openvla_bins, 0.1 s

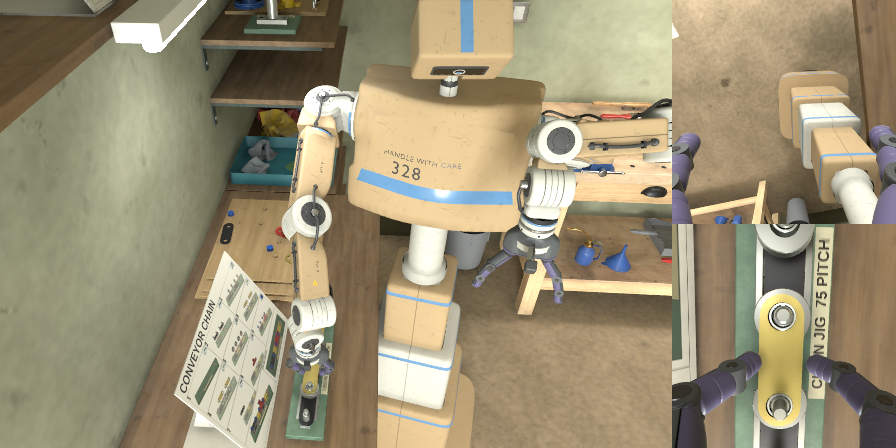R -60 368 1313, 2 60 80, 100 5 -6, 34, tips 0 -26 146, 0 25 147. L 344 122 990, 1 78 63, -96 -17 22, 126, tips 0 75 146, 0 -74 147. Base. Camera 1160, 0 -78 -63

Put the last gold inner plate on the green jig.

128 124 126 128 128 128 69 128 128 128 128 128 128 128 128 128 128 128 128 255 128 128 128 128 128 128 128 128 128
